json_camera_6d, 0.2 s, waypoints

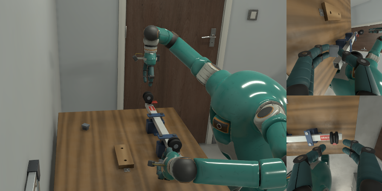R 27 -68 1591, -4 93 38, -20 -38 91, 43, tips 0 -31 145, 12 30 147, -12 29 146. L 71 239 1171, -20 11 97, 17 -97 15, 18, tips 0 17 144, 12 -19 146, -12 -18 146. Base. Camera 753, 5 -92 -38
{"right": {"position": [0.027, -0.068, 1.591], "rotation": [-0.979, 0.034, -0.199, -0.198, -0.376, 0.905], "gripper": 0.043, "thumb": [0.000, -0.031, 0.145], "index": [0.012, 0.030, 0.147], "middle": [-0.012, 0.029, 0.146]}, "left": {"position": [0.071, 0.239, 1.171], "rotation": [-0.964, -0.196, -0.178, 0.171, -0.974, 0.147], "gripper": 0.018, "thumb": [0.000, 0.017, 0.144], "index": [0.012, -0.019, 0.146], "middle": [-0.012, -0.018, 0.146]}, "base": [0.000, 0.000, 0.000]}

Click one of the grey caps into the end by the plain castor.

{"right": {"position": [0.027, -0.067, 1.592], "rotation": [-0.979, 0.035, -0.199, -0.198, -0.377, 0.905], "gripper": 0.042, "thumb": [0.000, -0.030, 0.145], "index": [0.012, 0.030, 0.146], "middle": [-0.012, 0.029, 0.146]}, "left": {"position": [0.107, 0.248, 1.150], "rotation": [-0.973, -0.087, -0.212, 0.109, -0.990, -0.094], "gripper": 0.004, "thumb": [0.000, -0.017, 0.124], "index": [0.012, 0.010, 0.132], "middle": [-0.012, 0.012, 0.131]}, "base": [0.000, 0.000, 0.000]}
